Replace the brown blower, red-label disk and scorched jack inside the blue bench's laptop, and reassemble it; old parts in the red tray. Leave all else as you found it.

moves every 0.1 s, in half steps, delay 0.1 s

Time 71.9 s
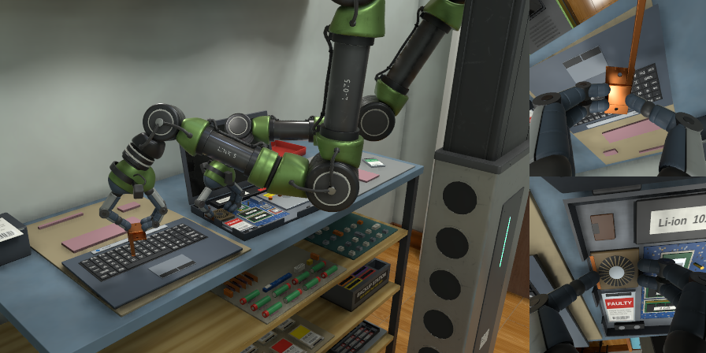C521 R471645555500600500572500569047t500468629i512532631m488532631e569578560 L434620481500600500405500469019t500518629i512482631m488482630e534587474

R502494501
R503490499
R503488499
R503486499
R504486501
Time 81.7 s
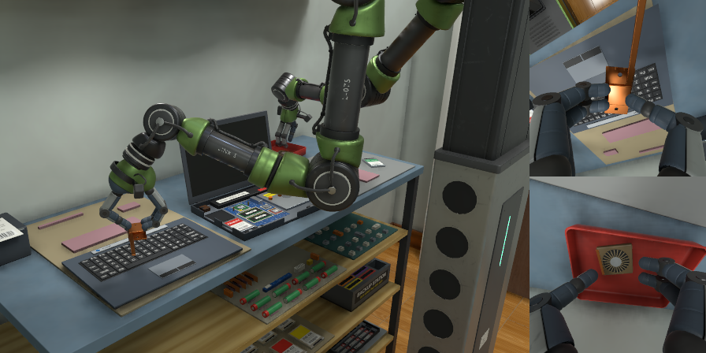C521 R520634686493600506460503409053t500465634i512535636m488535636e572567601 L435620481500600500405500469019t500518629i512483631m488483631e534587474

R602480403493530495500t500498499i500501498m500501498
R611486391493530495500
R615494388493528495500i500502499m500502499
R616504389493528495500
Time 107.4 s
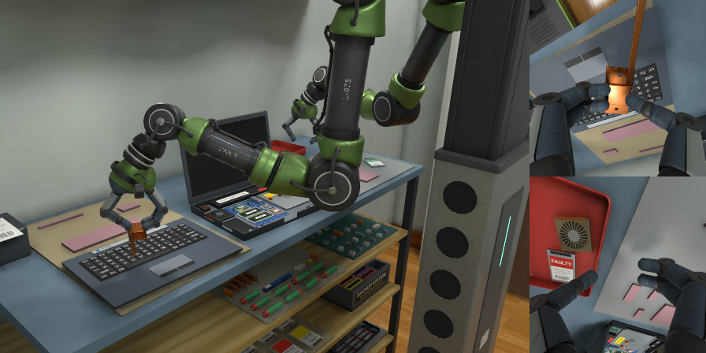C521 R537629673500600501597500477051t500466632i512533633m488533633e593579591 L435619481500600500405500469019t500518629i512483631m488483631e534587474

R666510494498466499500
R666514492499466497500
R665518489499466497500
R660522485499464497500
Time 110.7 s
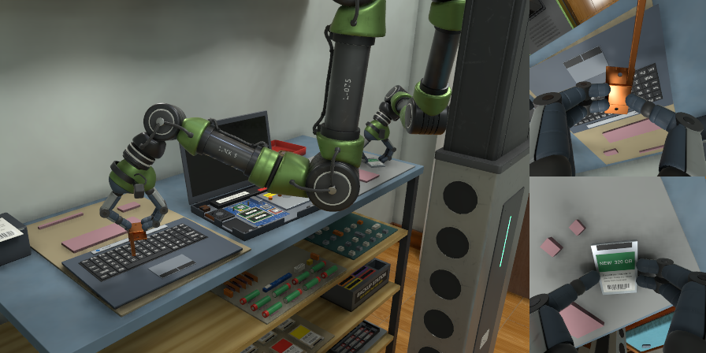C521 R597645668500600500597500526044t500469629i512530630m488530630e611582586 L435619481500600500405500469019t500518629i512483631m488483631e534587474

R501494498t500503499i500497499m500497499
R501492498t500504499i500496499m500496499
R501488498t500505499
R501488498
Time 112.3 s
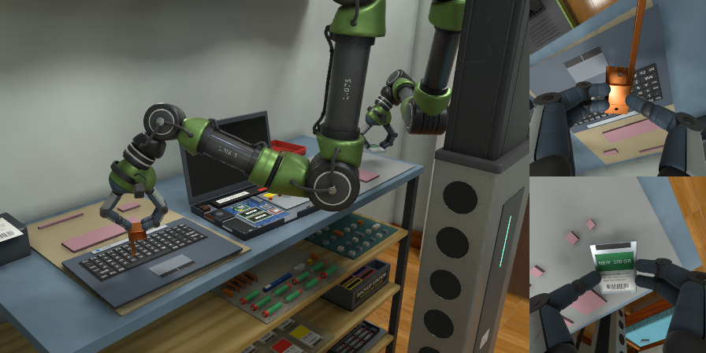C521 R597632667500600500597500526042t500471629i512529631m488529630e611582586 L435619481500600500405500469019t500518629i512483631m488483631e534587474

B500501500
B498507500
R501496498 B495519500
B490534499
B487547499
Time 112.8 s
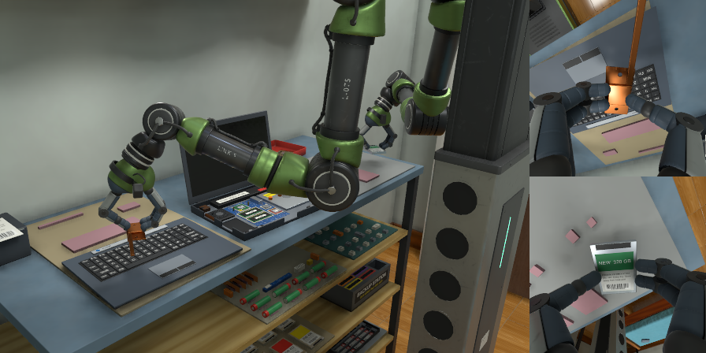C521 R596632666500600500597500526042t500471629i512529631m488529630e610582583 L434619480499600499405499469019t500518629i512483631m488483631e532587472

B484556499
B483561499
Rt500509496i500493498m500493498 B482562499
B483559499
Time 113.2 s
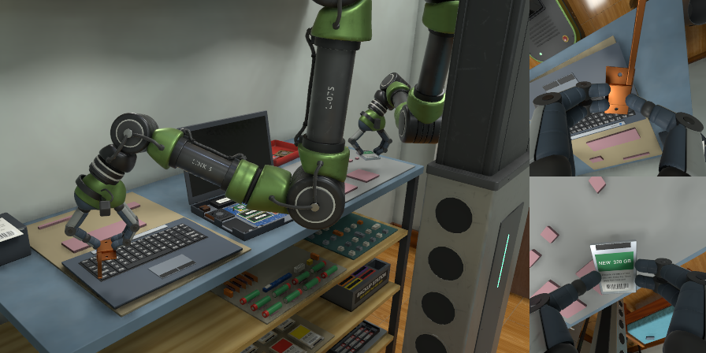C521 R586631644500600500597500525042t500471629i512529631m488529630e600582562 L423620459500600500405500469019t500518629i512483631m488483631e522587452

B485553499
B488544499
B492532499
B495518499
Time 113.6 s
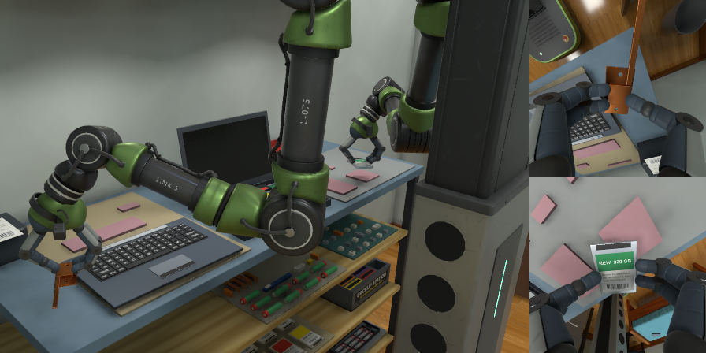C521 R576631623500600501597500525042t500471629i512529631m488529631e590582542 L413620438500600500405500470019t500518629i512483631m488483631e512587431

hold
hold
hold
R503500499
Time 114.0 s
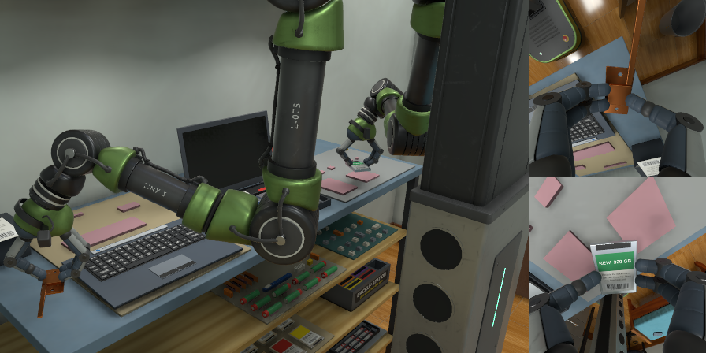C521 R574631620500600500597500525042t500471629i512529631m488529631e588582538 L411620435500600500405500470019t500518629i512483631m488483631e510587427

hold
hold
hold
hold
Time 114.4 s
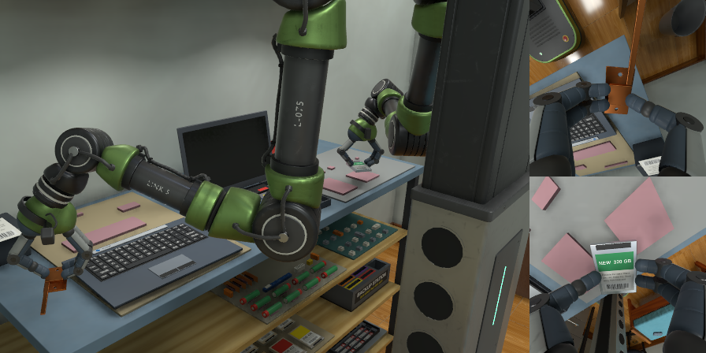C521 R575631620500600500597500525042t500471629i512529631m488529631e588582538 L411619435500600500405500470019t500518629i512483631m488483631e510587427

hold
hold
hold
hold
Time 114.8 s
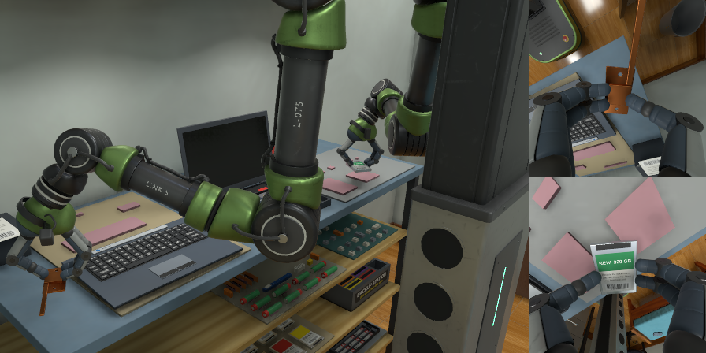C521 R574631620500600500597500525042t500471629i512529631m488529631e588582538 L411619435500600500405500470019t500518629i512483631m488483631e510587427

R481492477500492500500
R457488455500486500500
R425488428500480500500
R402488410500480500500
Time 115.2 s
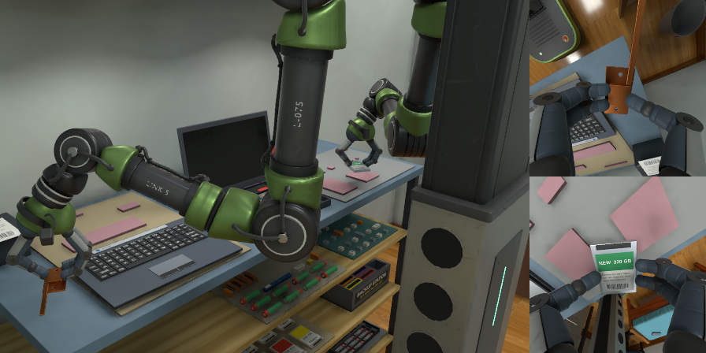C521 R572631617500600500596500528042t500471629i512529631m488529631e587583536 L411619435500600500405500470019t500518629i512483631m488483631e510587427

R386490395499480502500
R380492389499482502500
R380496389499482502500
R380498391499484502500
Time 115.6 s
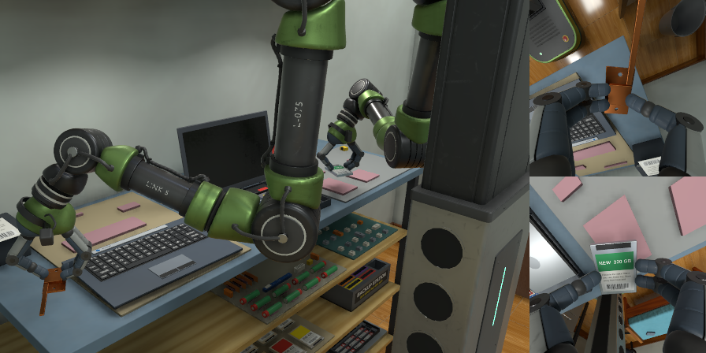C521 R554629602500600500592500539042t500471629i512529631m488529631e584586524 L411619435500600500405500470019t500518629i512483631m488483631e510587427

R380500391499484502500
R378502390499486502500 Li500505497m500506497
R378504390497486501500
R378506390497486501500
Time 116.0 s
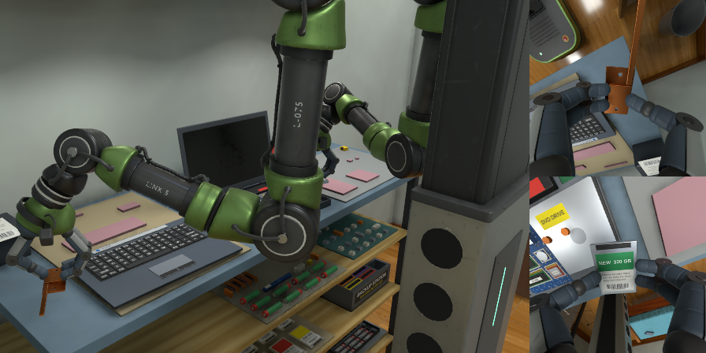C521 R533629584501600500588499547042t500471629i512529631m488529631e584587514 L411619435500600500405500470019t500518629i512483631m488483631e510587427

R377508392499484502500
R379512393499484504500
R379516393499484504500
R379522393497484503500
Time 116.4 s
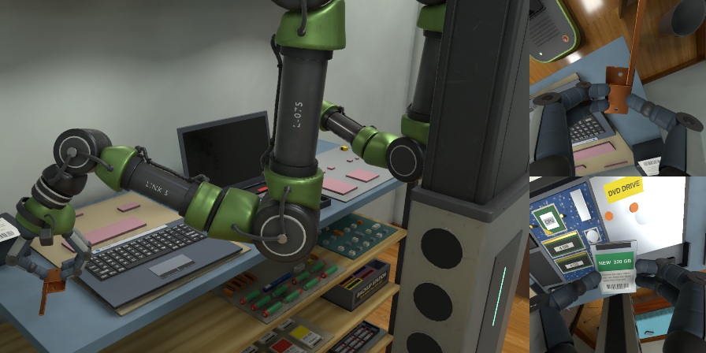C521 R515630568501600500584499554042t500471629i512529631m488529631e584587512 L411619435500600500405500470019t500518629i512483631m488483631e510587427

R382528396499482502500
R388534402499480502500
R411536420499482502500
R435536442499484504500
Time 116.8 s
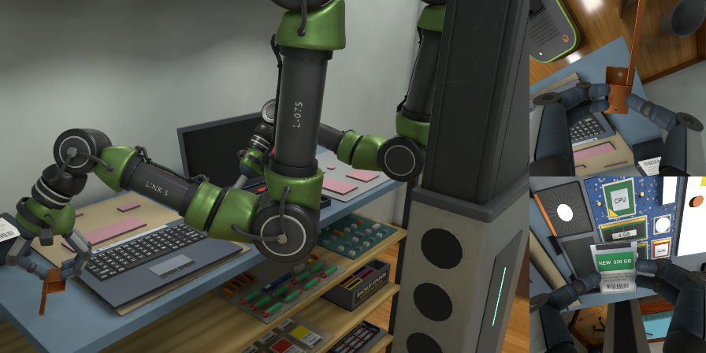C521 R493635548501600500577499563042t500471629i512529631m488529631e579586513 L411620435500600500405500470019t500518629i512483631m488483631e510587427

R463528468499490504500
R484518485
R497508497499498502500
hold
